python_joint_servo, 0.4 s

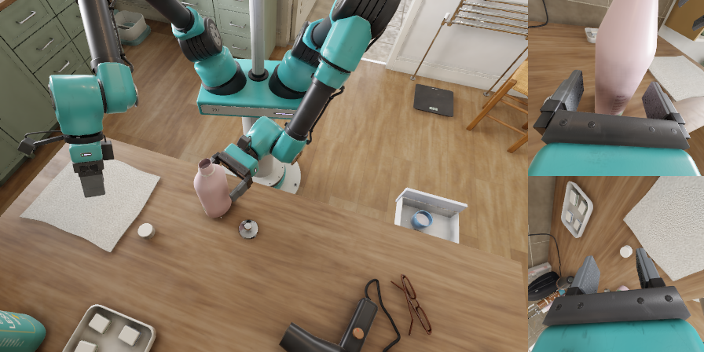R joints -5 23 104 -51 27 -83, 704 -295 367, 57 -2 -82, -69 -55 -47, 58. L joints -9 41 119 153 54 -8, 631 -37 278, 81 -58 -11, -58 -82 0, 94. Camera 982 107 913, -52 -4 -86, -8 100 0
right.servo_j([-0.093, 0.405, 1.815, -0.887, 0.467, -1.443])
right.gripper.move(0.058)
left.servo_j([-0.165, 0.719, 2.070, 2.677, 0.944, -0.131])
left.gripper.move(0.094)

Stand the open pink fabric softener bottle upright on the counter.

right.servo_j([-0.093, 0.405, 1.816, -0.888, 0.468, -1.442])
left.servo_j([-0.116, 0.572, 2.257, 2.635, 0.988, -0.136])
